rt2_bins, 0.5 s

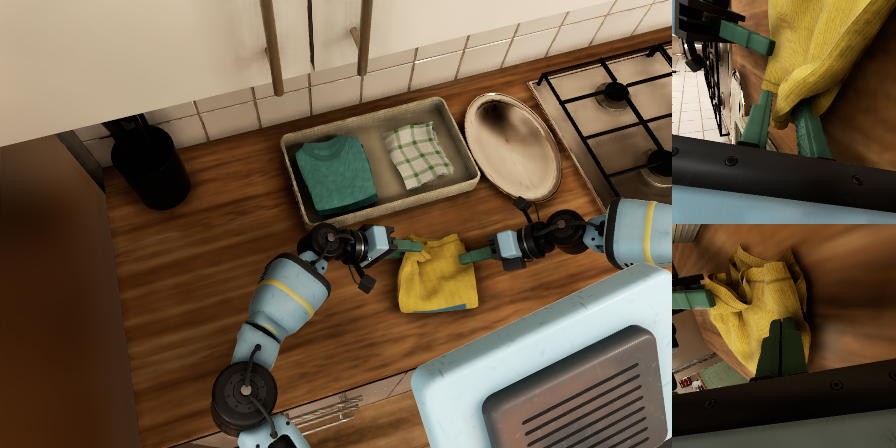R 543 -100 935, 22 74 -64, 2 -66 -75, 0. L 588 7 954, -13 -89 -45, 10 44 -89, 24. Base. Camera 251 277 1944, 40 -13 -91, -29 -96 1

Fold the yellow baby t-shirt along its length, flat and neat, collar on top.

0 128 128 128 128 128 128 243 144 125 130 129 128 121 200 128 128 128
